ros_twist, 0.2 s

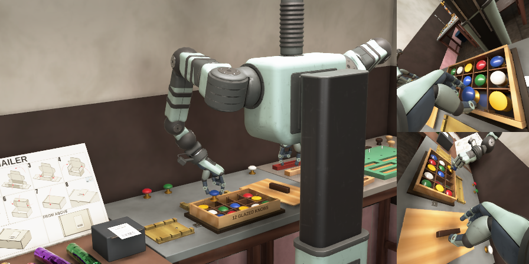R 324 -268 911, 0 0 -100, 62 79 0, 24, tips 12 14 105, 12 64 105, 5 37 62, -8 34 55. L 361 45 860, 0 1 -100, 71 71 0, 19, tips 13 -17 104, 13 -61 105, 5 -36 57, -8 -35 50. Base. Camera -992 1035 1451, 80 -55 -22, -57 -82 -3

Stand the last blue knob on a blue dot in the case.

right_twist: {linear: {x: 0.002, y: 0.002, z: 0.000}, angular: {x: 0.00, y: 0.00, z: 0.00}}
right_gripper: {position: 0.024}
right_thumb: {thumb_x: 0.000, thumb_y: 0.000, thumb_z: 0.000}
right_index: {index_x: 0.000, index_y: 0.000, index_z: 0.000}
right_middle: {middle_x: 0.000, middle_y: 0.000, middle_z: 0.000}
right_ring: {ring_x: 0.000, ring_y: 0.000, ring_z: 0.000}
left_twist: {linear: {x: 0.000, y: 0.000, z: 0.000}, angular: {x: 0.00, y: 0.00, z: 0.00}}
left_gripper: {position: 0.004}
left_thumb: {thumb_x: 0.000, thumb_y: 0.000, thumb_z: 0.000}
left_index: {index_x: 0.000, index_y: 0.000, index_z: 0.000}
left_middle: {middle_x: 0.000, middle_y: 0.000, middle_z: 0.000}
left_ring: {ring_x: 0.000, ring_y: 0.000, ring_z: 0.000}
cmd_vel: {linear: {x: 0.000, y: 0.000}, angular: {z: 0.00}}
